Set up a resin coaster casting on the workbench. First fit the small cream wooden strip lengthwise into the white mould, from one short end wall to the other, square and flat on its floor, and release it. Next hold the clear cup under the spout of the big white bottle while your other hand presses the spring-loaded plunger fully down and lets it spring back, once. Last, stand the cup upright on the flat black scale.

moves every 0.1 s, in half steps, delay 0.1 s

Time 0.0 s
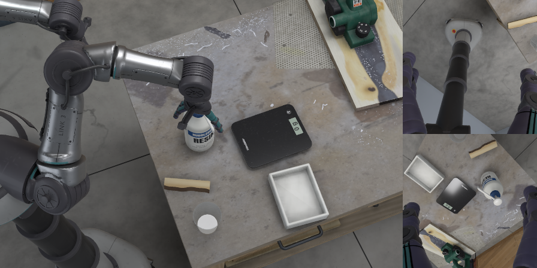C564 R489744379500600500409500541083t500450596i508549597m492549597e433693379 L421755423500600500591500459083t500550596i508451597m492451597e366705420

hold
R500502500 L500502500
R500508500e500508500 L500508500e500508500
R499516499e500518500 L499516499e500518500
R499524499e499526499 L499524499e500526500
R500530500e500532500 L500530500e500532500
R500538500e500538500 L500538500e500538500
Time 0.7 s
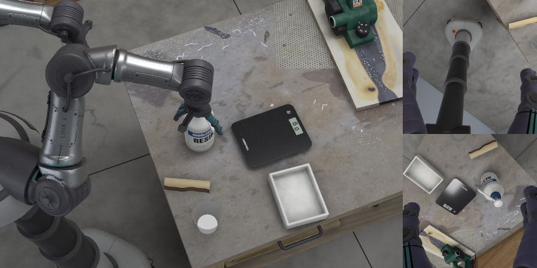C564 R489747379500600500409500541083t500450596i508549597m492549597e433696379 L421758423500600500591500459083t500550596i508451597m492451597e366709421

R500546500e501542501 L499546499e500542500
R499550499e501544501 L499550499e500544503
R499548499e501542501 L500548500e501544501
R500542500e500542500 L500542500e500542500
R500542500e500542500 L500542500e500542500
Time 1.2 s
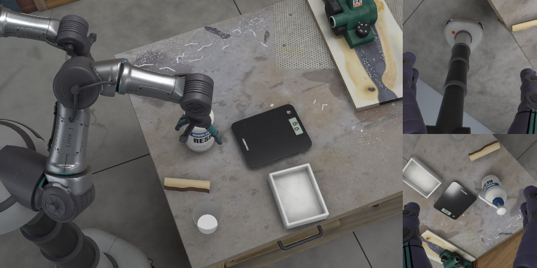C564 R489759379500600500409500541083t500450596i508549597m492549597e434707380 L421771423500600500591500459083t500550596i508451597m492451597e366720421

R499540499e500542500 L500538500e500542500
R499540499e500542500 L500540500e500542500
R500540500e500542500 L499542499e500542500
R500540500e500542500 L499540499e500540500
R500542500e500542500 L500540500e500542500
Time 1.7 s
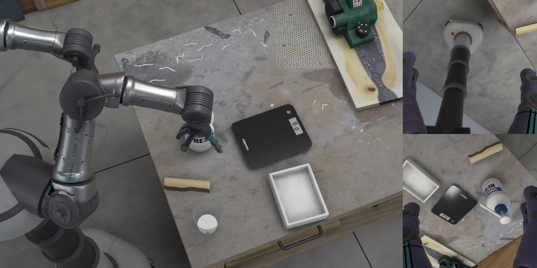C564 R489771379500600500409500541083t500450596i508549597m492549597e434718380 L421782423500600500591500459083t500550596i508451597m492451597e366731421

R500540500e500542500 L500540500e500542500
R499542499e500542500 L500542500e500542500
R499540499e500542500 L500540500e500540500
R500538500e500540500 L499540499e500540500
R500538500e500540500 L499538499e500540500
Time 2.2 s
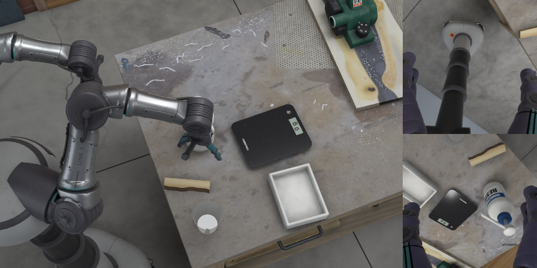C564 R489782379500600500409500541083t500450596i508549597m492549597e434730380 L421793423500600500591500459083t500550596i508451597m492451597e366743421

R499542499e500540500 L500542500e500542500
R499540499e500540500 L500540500e500542500
R500538500e500540500 L500538500e500540500
R500540500e500540500 L500540500e500540500
R500538500e500540500 L499538499e500540500
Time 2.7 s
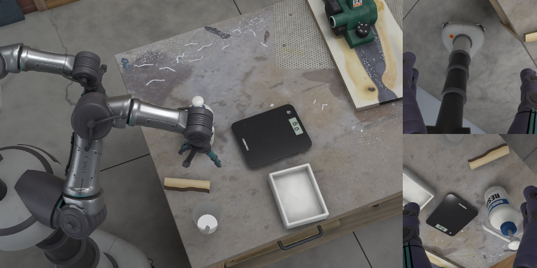C564 R489793379500600500409500541083t500450596i508549597m492549597e434741380 L421804423500600500591500459083t500550596i508451597m492451597e366754421

R500538500e500540500 L499538499e500540500
R500540500e500540500 L500538500e500540500
R499540499e500540500 L500540500e500540500
R499540499e500540500 L500540500e500540500
R500538500e500540500 L499540499e500540500
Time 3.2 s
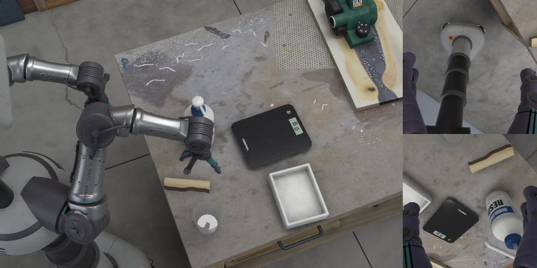C564 R489804379500600500409500541083t500450596i508549597m492549597e434751380 L421815423500600500591500459083t500550596i508451597m492451597e366764421

R500540500e500540500 L499540499e500540500
R500540500e500540500 L500538500e500540500
R499538499e500540500 L500538500e500540500
R499536499e499540499 L500536500e499538499
R500530500e497538497 L500530500e500536497
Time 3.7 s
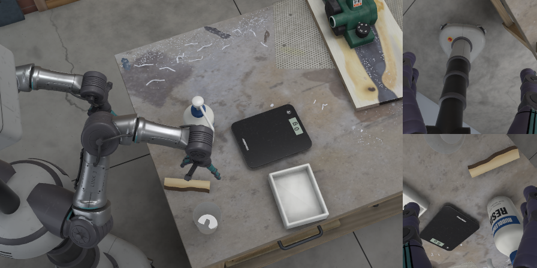C564 R489814379500600500409500541083t500450596i508549597m492549597e434762380 L421826423500600500591500459083t500550596i508451597m492451597e366775421

R500520500e500530497 L500522500e500528497
R500512500e499518499 L499514499e499516499
hold
hold
R503502500 L500500500
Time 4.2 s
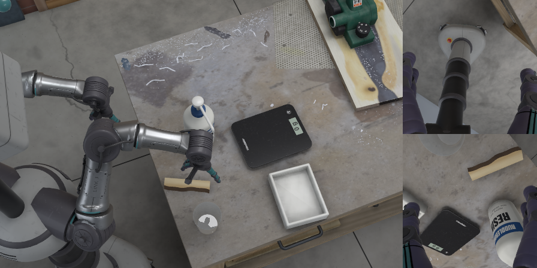C564 R489819379500600500409500541083t500450596i508549597m492549597e433769379 L421831423500600500591500459083t500550596i508451597m492451597e366781420

R521512503503508497500t500504500i500496500m500496500
R542524505506516492500t500507500i500493500m500493500
R563534508509522489500t500510500i500490500m500490500
R576540510512526486500t500511500i500490500m500490500
R583544509512528484500t500509500i500489500m500489500
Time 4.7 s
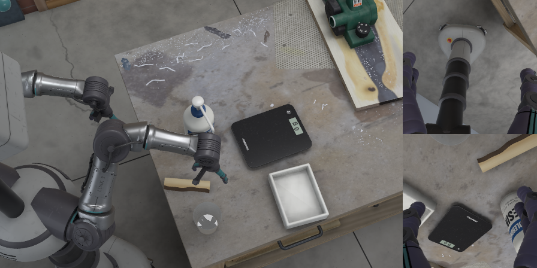C564 R497824380505600504413502550074t500457596i508542597m492542597e440771380 L421831423500600500591500459083t500550596i508451597m492451597e366781420

R583546506514530482500t500507500i500491500m500491500
R580546506515530484500t500505500i500496500m500496500
R576544504515530484500t500502500i500501500m500501500
R574544501514530482500t500506500i500492499m500492499
R569544499514530482500t500496500i500499500m500499500
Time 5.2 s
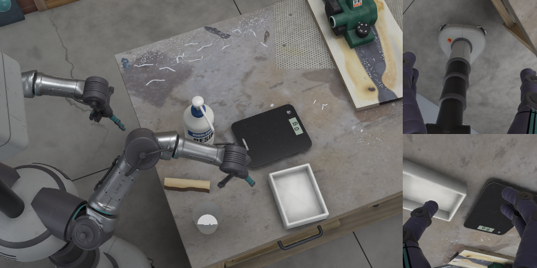C564 R519836382521597513431506572054t500467597i508532597m492532597e456782379 L421831423500600500591500459083t500550596i508451597m492451597e366781420

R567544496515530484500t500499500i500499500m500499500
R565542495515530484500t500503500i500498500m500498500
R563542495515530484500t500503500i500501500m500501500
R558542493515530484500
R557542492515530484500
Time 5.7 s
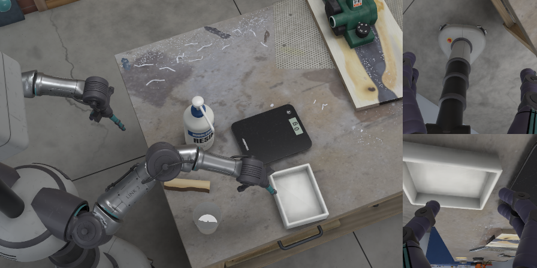C564 R538848382540590517454503589048t500469597i508529597m492529597e467794376 L421831423500600500591500459083t500550596i508451597m492451597e366781420

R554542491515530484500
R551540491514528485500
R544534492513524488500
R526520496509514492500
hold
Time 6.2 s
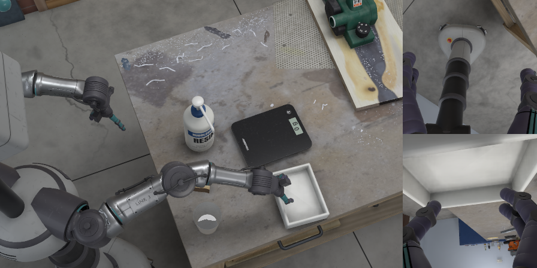C564 R552858380555582516479495598050t500469597i508530597m492530597e474810370 L421831423500600500591500459083t500550596i508451597m492451597e366781420

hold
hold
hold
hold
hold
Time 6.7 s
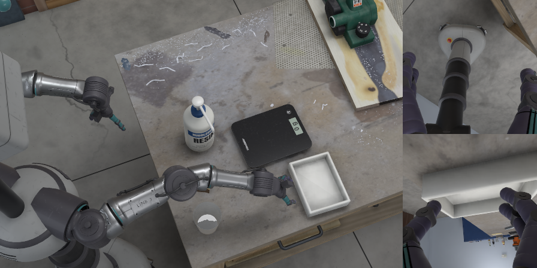C564 R553859380557581516481494598050t500469597i508530597m492530597e475811369 L421831423500600500591500459083t500550596i508451597m492451597e366781420

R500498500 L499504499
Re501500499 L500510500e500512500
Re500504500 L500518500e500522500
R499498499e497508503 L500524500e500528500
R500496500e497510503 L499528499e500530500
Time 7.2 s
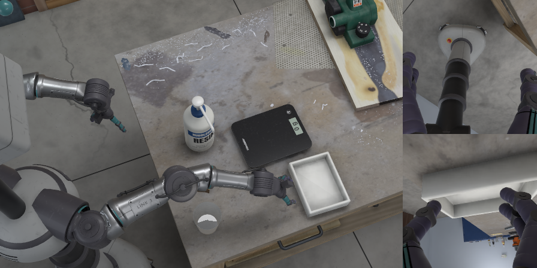C564 R553859380557581516481494598050t500469597i508530597m492530597e475811369 L421834423500600500591500459083t500550596i508451597m492451597e366784420

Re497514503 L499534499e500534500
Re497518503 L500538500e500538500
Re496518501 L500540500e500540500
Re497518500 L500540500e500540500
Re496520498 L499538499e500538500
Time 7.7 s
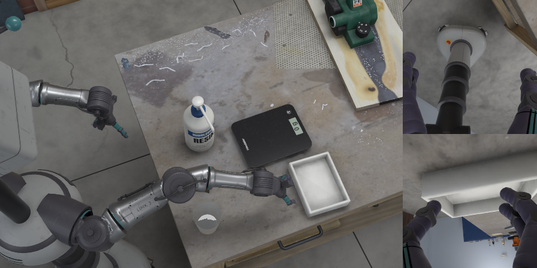C564 R553859380557581516481494598050t500469597i508530597m492530597e474815369 L421844423500600500591500459083t500550596i508451597m492451597e366793421

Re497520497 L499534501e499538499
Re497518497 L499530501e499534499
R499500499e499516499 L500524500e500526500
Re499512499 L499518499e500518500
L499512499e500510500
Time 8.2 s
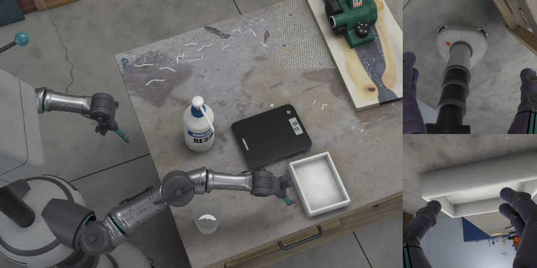C564 R553859380557581516481494598050t500469597i508530597m492530597e473820369 L421852423500600500591500459083t500550596i508451597m492451597e366802420

Le500504500
hold
hold
R515500505502500487500 L500500500
R532500512506498473500
R537502515509496468500
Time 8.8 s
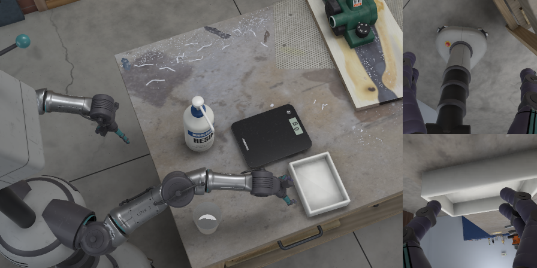C564 R554859380560579516481494598050t500469597i508530597m492530597e473822368 L421853423500600500591500459083t500550596i508451597m492451597e366804420

R536502516509498468500
R532502517510498467500
R529502520510498467500
R526502523512498468500
R523504522509498471500
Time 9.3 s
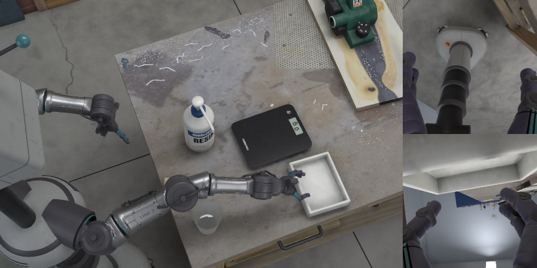C564 R564859385580556524476492597050t500469597i508530597m492530597e475827367 L421853423500600500591500459083t500550596i508451597m492451597e366804420

R514502512505500482500
R506500503
R500498500501500499500
hold
hold
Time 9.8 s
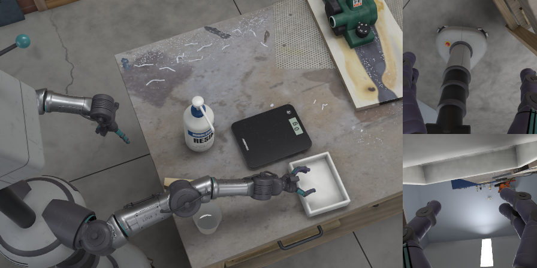C564 R567860388586543527475491596050t500469597i508530597m492530597e476831366 L421853423500600500591500459083t500550596i508451597m492451597e366804420

R500516500
R499530499
R500532497
R499524499
R493516498498500504500
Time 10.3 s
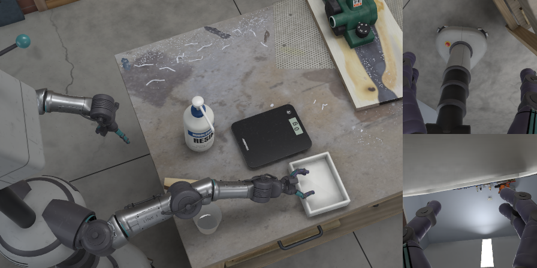C564 R567864388586543527475491596050t500469597i508530597m492530597e477834365 L421853423500600500591500459083t500550596i508451597m492451597e366804420

R486512496498500510500
R476508495496500517500
R467504490492500524500
R458502487490500531500t500500499
R456504484490500533500
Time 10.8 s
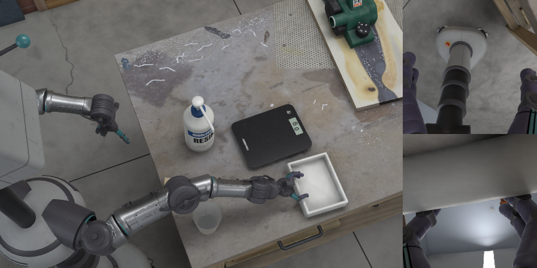C564 R562867387581553525476491597050t500469597i508530597m492530597e475829368 L421853423500600500591500459083t500550596i508451597m492451597e366804420

R454506482491500535500t500499499
R453506483490500536500
R453506483490500536500
R453508483488500535500
R453508483488500535500i500499499
